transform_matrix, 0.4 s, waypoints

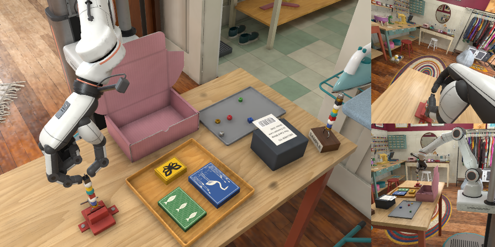R 660 -325 167, 35 0 -94, -1 -100 0, 4, tips 24 47 155, 26 81 157, 9 63 93, -14 59 83, -31 58 75. Base. Camera 1176 -416 782, -59 42 -68, 58 81 0
matrix: 0.937 -0.012 0.349 0.660 -0.011 -1.000 -0.004 -0.325 0.349 0.000 -0.937 0.167; gripper: 0.004; thumb: 0.024 0.047 0.155; index: 0.026 0.081 0.157; middle: 0.009 0.063 0.093; ring: -0.014 0.059 0.083; little: -0.031 0.058 0.075
base: 0.000 0.000 0.000

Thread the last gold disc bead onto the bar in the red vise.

matrix: 0.937 -0.012 0.349 0.633 -0.011 -1.000 -0.004 -0.323 0.349 0.000 -0.937 0.182; gripper: 0.018; thumb: 0.024 0.038 0.155; index: 0.024 0.094 0.156; middle: 0.009 0.062 0.104; ring: -0.014 0.055 0.089; little: -0.030 0.054 0.081
